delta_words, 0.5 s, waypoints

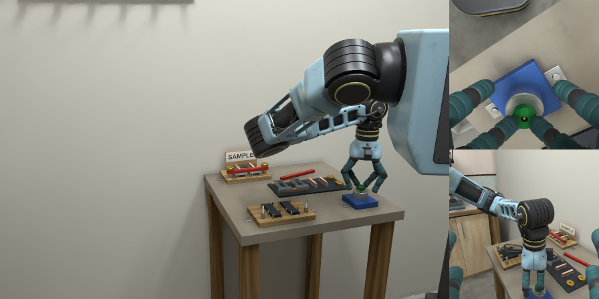R 577 151 882, -97 7 22, 22 0 98, 112, tips 19 -66 131, 19 66 131, -19 66 131, -19 -66 131. L 380 401 952, 0 100 0, -96 0 30, 49, tips 19 32 131, 19 -33 131, -19 -13 131, -19 13 130. Base. Camera 468, -1 29 96, 100 2 0

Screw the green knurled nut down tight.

R right 1 down 1 away 2 L left 12 down 7 away 12 cw 56t500499500i500499500m500500500r500497502 B500501500
